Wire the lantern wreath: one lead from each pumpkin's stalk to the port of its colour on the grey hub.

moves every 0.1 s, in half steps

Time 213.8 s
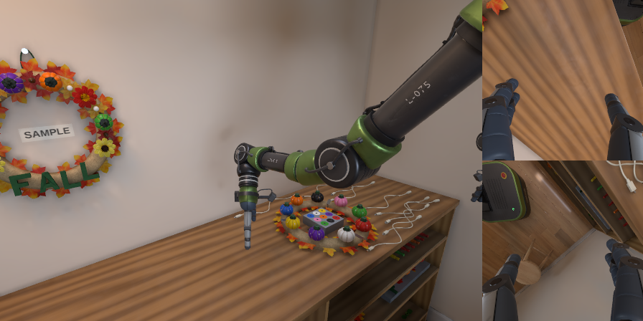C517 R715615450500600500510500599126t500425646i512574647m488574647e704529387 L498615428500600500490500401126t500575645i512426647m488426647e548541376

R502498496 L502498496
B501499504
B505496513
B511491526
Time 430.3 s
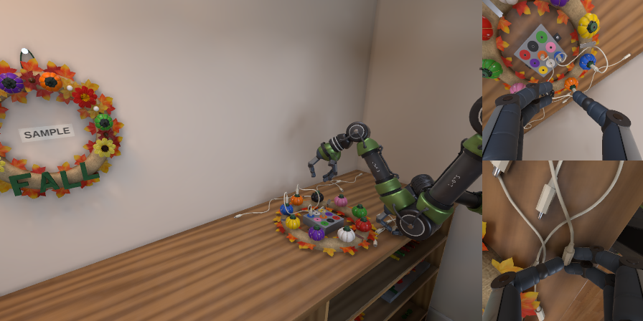C517 R647657477496600501587504451005t500493626i512520629m488509631e749618459 L575599497483595528405477520030t500524645i512477646m488477647e635612429

Rt500503499i500497499m500495498
R503500499t500499500i500499500m500499500
Rt500499500i500502500m500501500
Rt500497500i500503500m500503500
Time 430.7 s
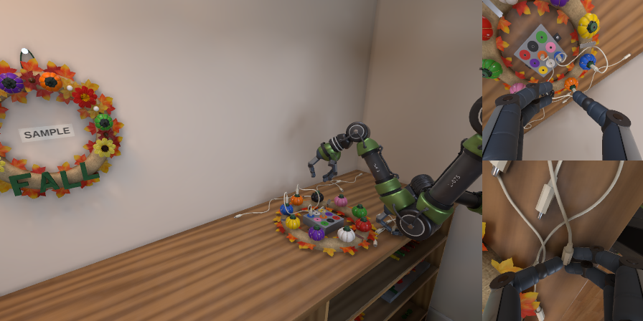C517 R647657477496600501587504451007t500491627i512521630m488510632e749618459 L575599497483595528405477520030t500524645i512477646m488477647e635612429

Rt500497500i500505500m500504499
Rt500491501i500505500m500510499
Ri500502500m500508499
Rt500493502i500498501
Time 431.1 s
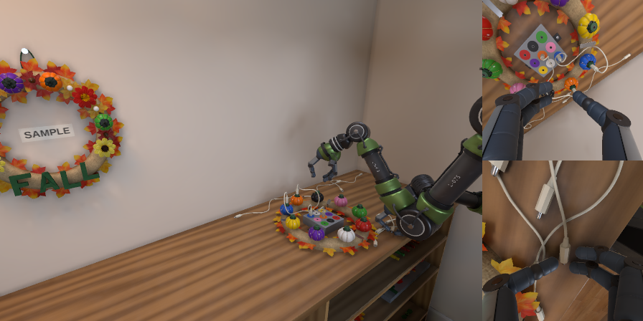C517 R647657477496600501587504451020t500484628i512525630m488517631e749618459 L575599497483595528405477520030t500524645i512477646m488477647e635612429

Ri500495501m500502500
Rt500498501i500494500
R501502498t500498501i500496500
R499506497
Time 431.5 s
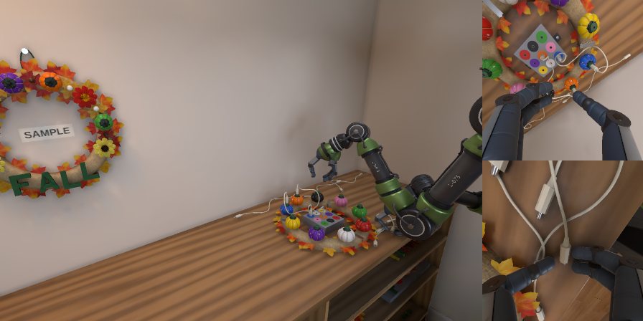C517 R647657477496600501587504450022t500481629i512520630m488519630e749618459 L575599497483595528405477520030t500524645i512477646m488477647e635612429

R499508497
hold
hold
Ri500499501
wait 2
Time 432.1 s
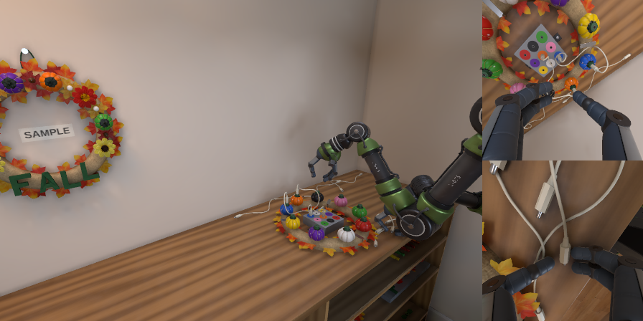C517 R647657477496600501587504450022t500481629i512519630m488519630e749618459 L575599497483595528405477520030t500524645i512477646m488477647e635612429

R503504499509500495500t500504501i500495501m500495501
R503504499515500489500
R504504502523500486500t500504500i500495500m500495500
R504502502523500486500t500505500i500495500m500495500
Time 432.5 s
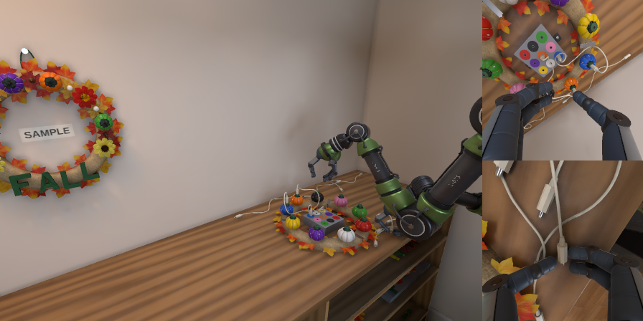C517 R647657478500600508587504451014t500484629i512515631m488515630e747618459 L575599497483595528405477520030t500524645i512477646m488477647e635612429

R506502502518500488500i500495499m500495500
Rt500504501i500495500
Rt500499501i500500499m500496501
Ri500501500m500496501
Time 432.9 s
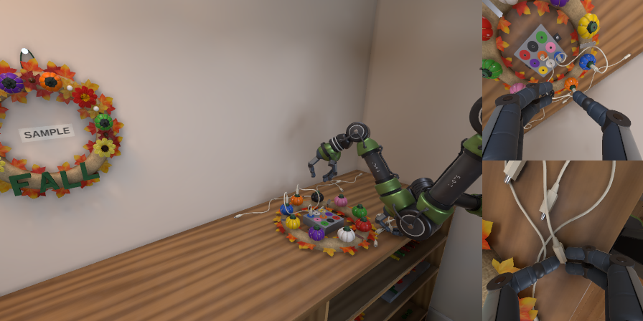C517 R647657478505599515587503451007t500487629i512512631m488510630e745618459 L575599497483595528405477520030t500524645i512477646m488477647e635612429

Rt500498500m500496500
Rt500503499i500497499m500500499
Rt500508496i500493497m500498498
Rt500511493i500491495m500496497
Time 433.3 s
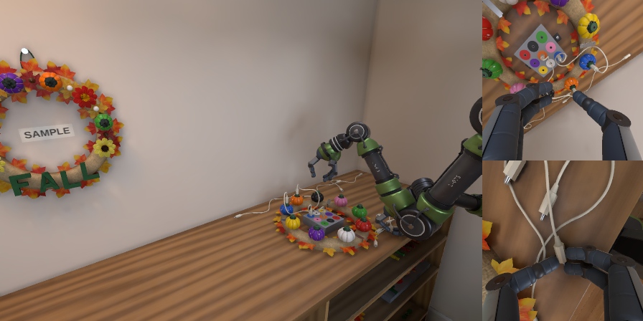C517 R648657478505599515587503451006t500488629i512512631m488509629e745618459 L575599497483595528405477520030t500524645i512477646m488477647e635612429

Rt500510494m500494497
R503502499i500491496
Rt500508496
hold
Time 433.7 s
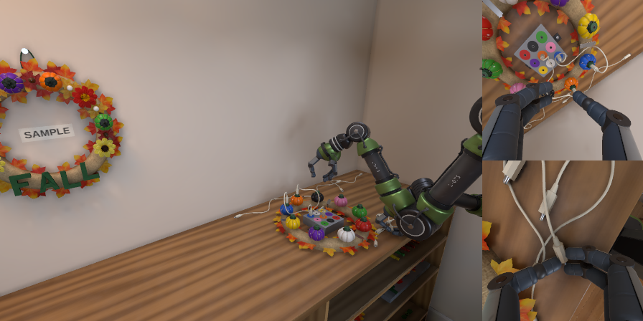C517 R648657478505599515587503451003t500490627i512511631m488508629e745618459 L575599497483595528405477520030t500524645i512477646m488477647e635612429

Rt500506497i500493496m500495498
Rt500502499i500498499m500498499
Rt500499500i500501500m500501500
Rt500498500i500502500m500502500
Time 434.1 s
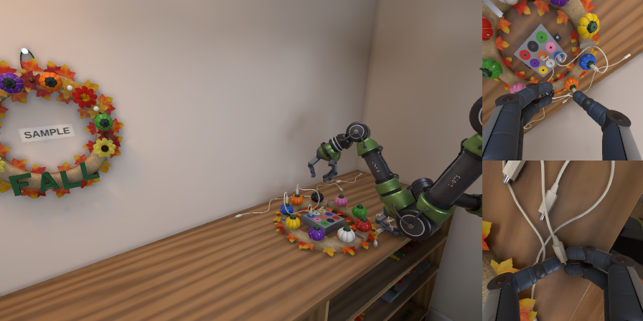C517 R648657478505599515587503451004t500489628i512512631m488508629e745618459 L575599497483595528405477520030t500524645i512477646m488477647e635612429

Rt500497500i500503500m500504501
Rt500496500i500504500m500505501
Rt500492501i500506500m500511502
Rt500494501m500512502
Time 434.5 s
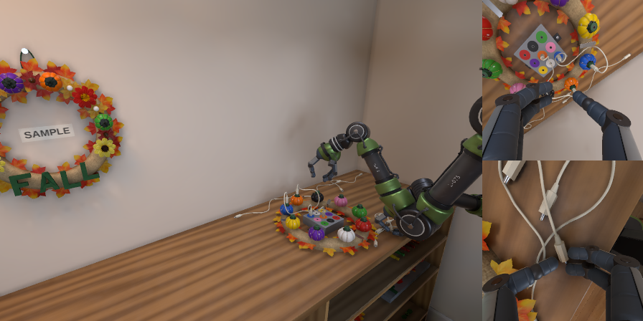C517 R648657478505599515587503451013t500484628i512516631m488512628e745618459 L575599497483595528405477520030t500524645i512477646m488477647e635612429

Rt500496502m500512503
Rt500497502i500501500m500510503
Rm500508503
hold
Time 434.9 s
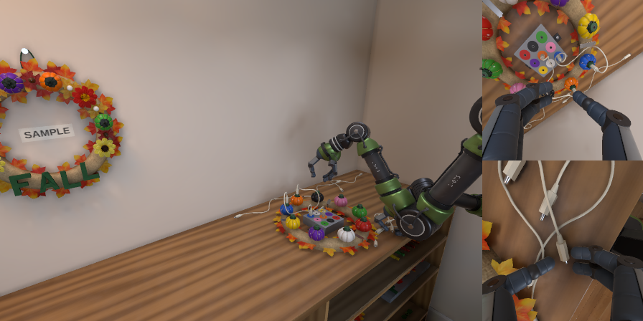C517 R648657478505599515587503451022t500481629i512519631m488521629e745618459 L575599497483595528405477520030t500524645i512477646m488477647e635612429

Rt500497501m500505503
R504504502493500506500
R505504504485500509500m500504504
R507506505479500513500t500500501i500499499m500504502
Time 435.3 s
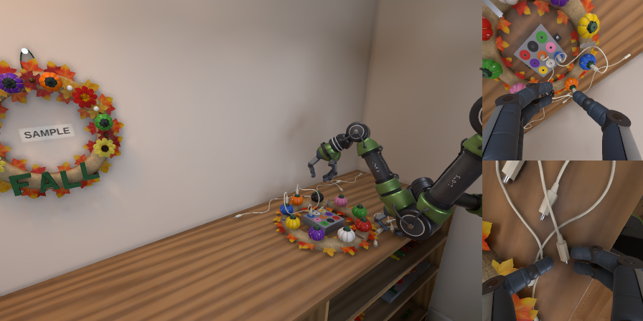C517 R647657478504599514587503451024t500479629i512519631m488521629e746618459 L575599497483595528405477520030t500524645i512477646m488477647e635612429

R508506508477500514500t500504498i500496498m500499500
R507506505483500510500t500508496i500494497m500495499
Rt500509495i500493497m500494498
Rt500506497m500495499
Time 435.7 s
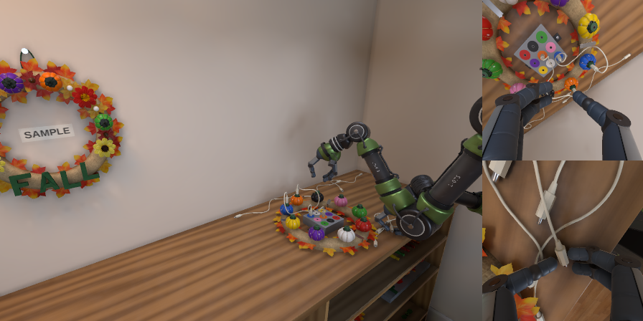C517 R648658479497600502587503450013t500486626i512514628m488518629e749618459 L575599497483595528405477520030t500524645i512477646m488477647e635612429

Rt500494503i500505502m500501502
Rt500491505i500507503m500502503
Rt500491505i500508503m500503504
Rt500495503i500506503m500503503
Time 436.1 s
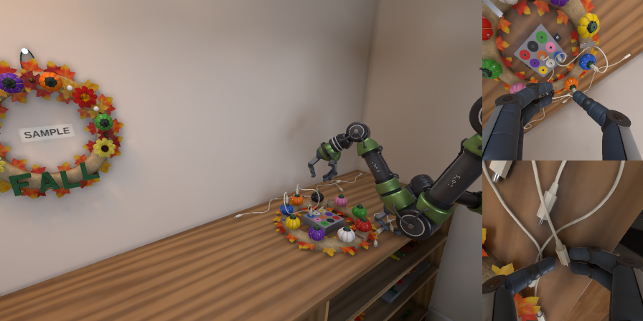C517 R648657479497600502587504450019t500481628i512518630m488518630e749618459 L575599497483595528405477520030t500524645i512477646m488477647e635612429

Ri500505502
Rt500497502m500503502
R504504500503500497500t500504501i500496501m500496501
R504502502512500492500i500495500m500495500
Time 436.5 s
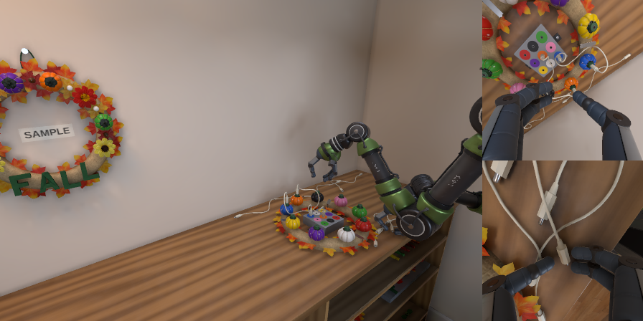C517 R648657479497600502587504450021t500480630i512520631m488518631e749618459 L575599497483595528405477520030t500524645i512477646m488477647e635612429

R506502502522500488500t500505500m500494500
R506502502528500484500t500505500i500494500m500494500
R504500502526500485500t500505500i500495500m500495500
R504500502518500488500t500505500i500495500m500495500
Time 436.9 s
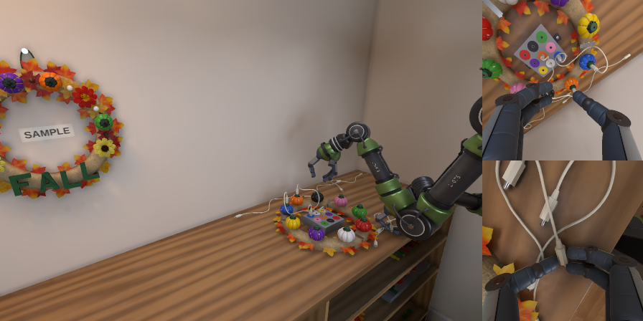C517 R648657479503599513587504451009t500486629i512514631m488511630e747618459 L575599497483595528405477520030t500524645i512477646m488477647e635612429

Rt500500499i500499499m500500501
Rt500503497i500497497m500498499
R503502499503500499500t500508495i500494496m500496498
Rt500511493i500492495m500494496
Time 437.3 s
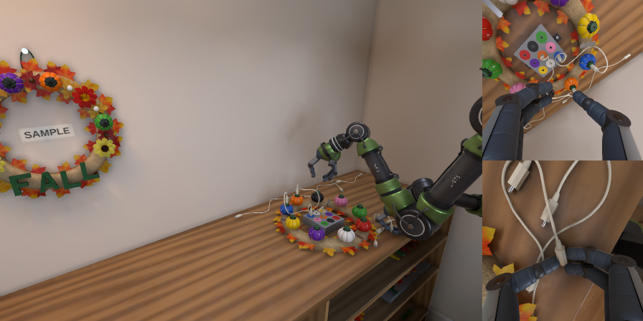C517 R649657480507598518587503451006t500488628i512512630m488509630e745618459 L575599497483595528405477520030t500524645i512477646m488477647e635612429

Rt500510494i500492496m500494497
hold
Rt500508496m500493497
Ri500491496
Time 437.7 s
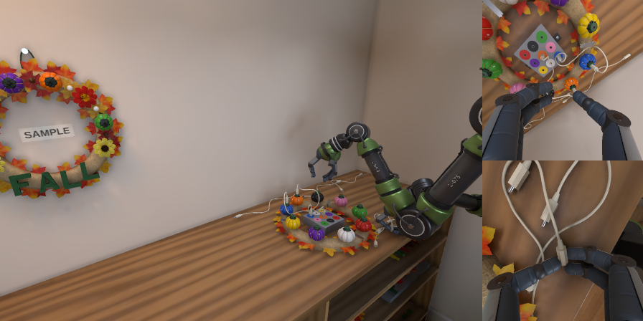C517 R649657480507598519587503451004t500489627i512513631m488509629e745618459 L575599497483595528405477520030t500524645i512477646m488477647e635612429

hold
hold
hold
hold
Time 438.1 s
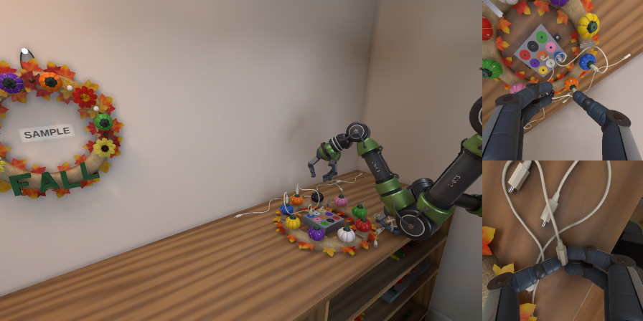C517 R649657480507598519587503451004t500489627i512512631m488509630e745618459 L575599497483595528405477520030t500524645i512477646m488477647e635612429

hold
R505476498
R510448496
R519416495496502500500
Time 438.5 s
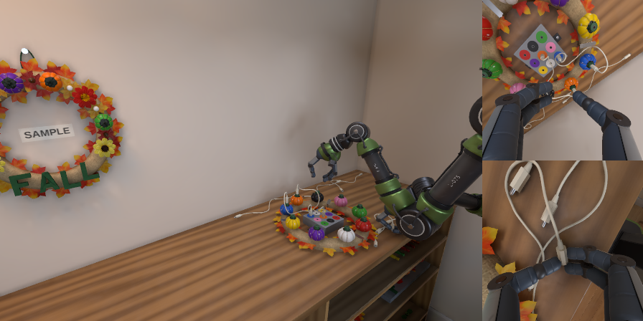C517 R649654480507598519587503451004t500490627i512513631m488509630e745618459 L575599497483595528405477520030t500524645i512477646m488477647e635612429

R527400498489504500500t500507497i500490494m500493495
R532402500477506497500
R534414506467510497500
R534430508458512498500
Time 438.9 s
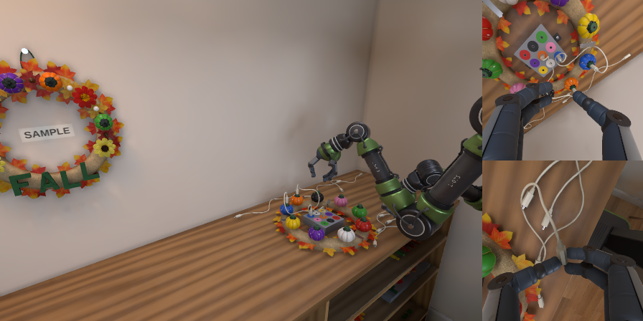C517 R653640479508599509586498448004t500489628i512512631m488509630e743618460 L575599497483595528405477520030t500524645i512477646m488477647e635612429

R533442509455514499500
R532452511454516501500
R532458511454518502500
R531464513455518505500
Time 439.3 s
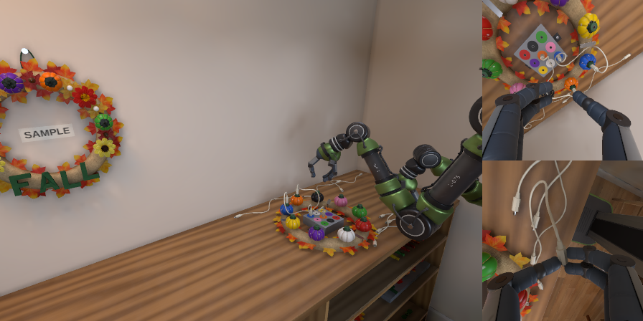C517 R658632481507598483581484444004t500489628i512512631m488509630e741618461 L575599497483595528405477520030t500524645i512477646m488477647e635612429

R531466513455518509500
R530470512454520511500
R532472511456520512500
R530474510457522515500
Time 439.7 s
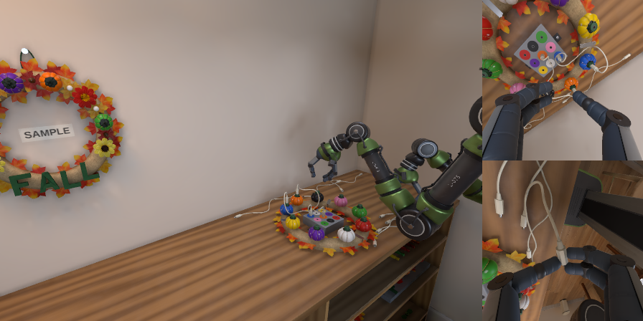C517 R662627482499591459576474441004t500489628i512512631m488509630e741618462 L575599497483595528405477520030t500524645i512477646m488477647e635612429

R532476511459522515500
R532478511458522517500
R532480511459522520500t500506498m500492495
R532482511461524521500
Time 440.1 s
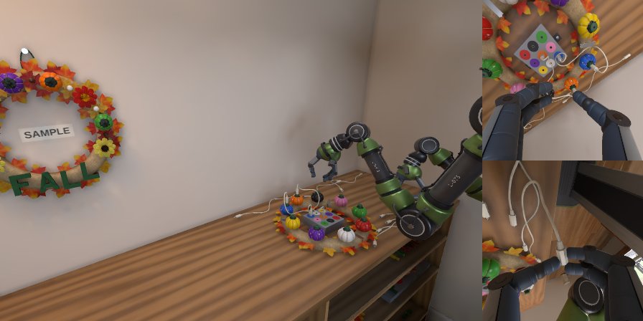C517 R667623484486579441571467438004t500489628i512512631m488509630e746618460 L575599497483595528405477520030t500524645i512477646m488477647e635612429

R532480511464526524500
R532482511466526525500
R532482511467528527500
R532484511469528528500
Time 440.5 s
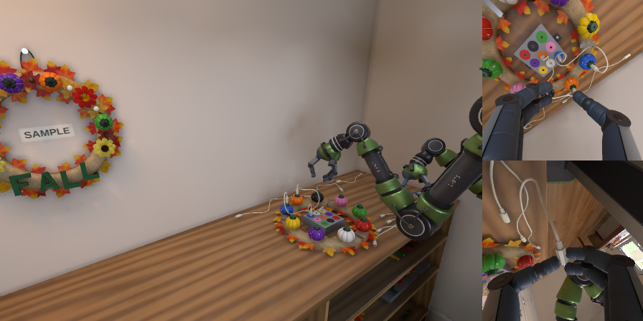C517 R671620485467563430567463435005t500489629i512512631m488509630e751618455 L575599497483595528405477520030t500524645i512477646m488477647e635612429

R535484510469528528500
R535484510472530530500
R535486510474530530500
R535486510476532531500
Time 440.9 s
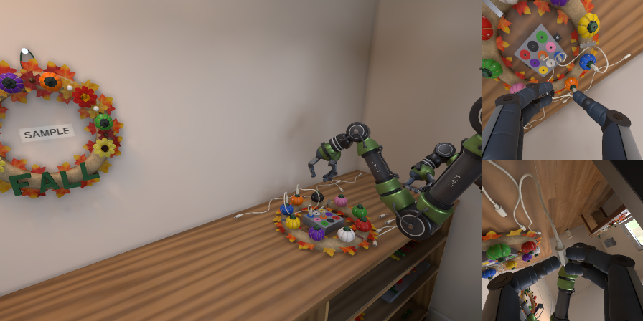C517 R676617487447545428562463431005t500489629i512512631m488509630e755616444 L575599497483595528405477520030t500524645i512477646m488477647e635612429

R537486511478532532500
R537488511481532531500
R529490508486526524500
R517494505491516516500
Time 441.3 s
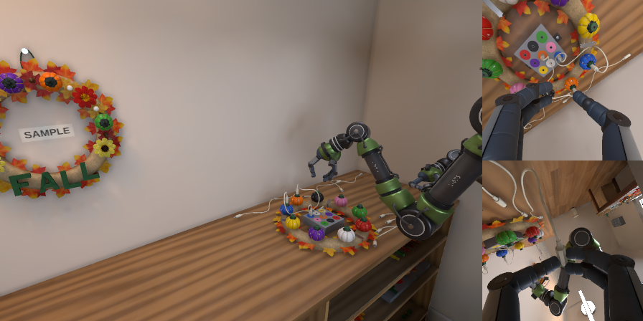C517 R681615489430527434556465425005t500489629i512512631m488509630e755614433 L575599497483595528405477520030t500524645i512477646m488477647e635612429

hold
hold
R503500499
hold
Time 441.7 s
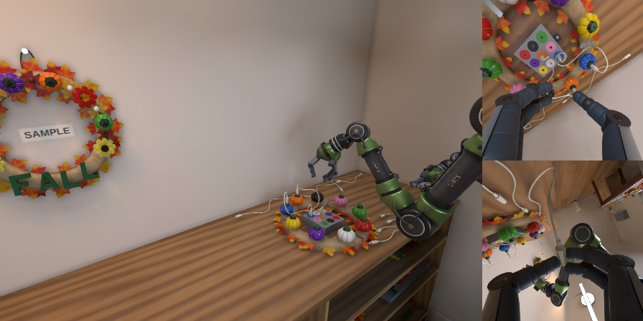C517 R682614490427524436555465424005t500489629i512512631m488509630e755613431 L575599497483595528405477520030t500524645i512477646m488477647e635612429

hold
hold
hold
hold
